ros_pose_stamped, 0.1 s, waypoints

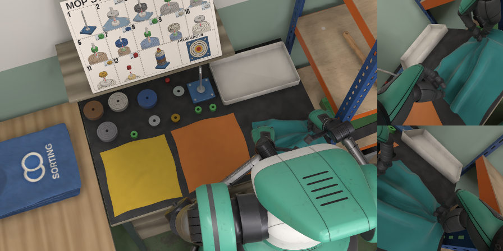R 412 -212 43, 0 0 -100, 98 20 0, 0, tips 11 46 121, 22 51 126, 4 58 125, -13 48 122, -28 49 109. L 375 -35 42, 0 -1 -100, -98 18 0, 7, tips 12 -41 126, 24 -56 124, 3 -69 126, -13 -57 123, -29 -61 111. Base. Camera -261 254 1709, 41 -1 -91, -12 -99 -4
right_pose: {position: {x: 0.4122, y: -0.2120, z: 0.0429}, orientation: {x: -0.633, y: -0.774, z: 0.000, w: 0.000}}
right_gripper: {position: 0.0000}
right_thumb: {thumb_x: 0.0112, thumb_y: 0.0462, thumb_z: 0.1205}
right_index: {index_x: 0.0224, index_y: 0.0505, index_z: 0.1258}
right_middle: {middle_x: 0.0043, middle_y: 0.0578, middle_z: 0.1254}
right_ring: {ring_x: -0.0129, ring_y: 0.0475, ring_z: 0.1218}
right_little: {little_x: -0.0281, little_y: 0.0492, little_z: 0.1094}
left_pose: {position: {x: 0.3748, y: -0.0354, z: 0.0425}, orientation: {x: 0.639, y: -0.769, z: 0.002, w: 0.003}}
left_gripper: {position: 0.0068}
left_thumb: {thumb_x: 0.0117, thumb_y: -0.0409, thumb_z: 0.1258}
left_index: {index_x: 0.0237, index_y: -0.0561, index_z: 0.1240}
left_middle: {middle_x: 0.0033, middle_y: -0.0694, middle_z: 0.1258}
left_ring: {ring_x: -0.0129, ring_y: -0.0571, ring_z: 0.1225}
left_little: {little_x: -0.0294, little_y: -0.0606, little_z: 0.1109}
base: {forward: 0.0000, left: 0.0000, turn_left: 0.000}

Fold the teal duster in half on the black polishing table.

right_pose: {position: {x: 0.4121, y: -0.2120, z: 0.0429}, orientation: {x: -0.634, y: -0.774, z: -0.003, w: -0.005}}
right_gripper: {position: 0.0001}
right_thumb: {thumb_x: 0.0193, thumb_y: 0.0716, thumb_z: 0.1063}
right_index: {index_x: 0.0182, index_y: 0.0273, index_z: 0.1147}
right_middle: {middle_x: 0.0042, middle_y: 0.0469, middle_z: 0.1205}
right_ring: {ring_x: -0.0128, ring_y: 0.0477, ring_z: 0.1217}
right_little: {little_x: -0.0280, little_y: 0.0491, little_z: 0.1094}
left_pose: {position: {x: 0.3687, y: -0.0386, z: 0.0450}, orientation: {x: 0.629, y: -0.777, z: 0.021, w: -0.014}}
left_gripper: {position: 0.0618}
left_thumb: {thumb_x: 0.0136, thumb_y: -0.0085, thumb_z: 0.1259}
left_index: {index_x: 0.0231, index_y: -0.0844, index_z: 0.1238}
left_middle: {middle_x: 0.0042, middle_y: -0.0847, middle_z: 0.1255}
left_ring: {ring_x: -0.0125, ring_y: -0.0851, ring_z: 0.1220}
left_little: {little_x: -0.0274, little_y: -0.0870, little_z: 0.1091}
base: {forward: -0.0005, left: 0.0000, turn_left: 0.001}
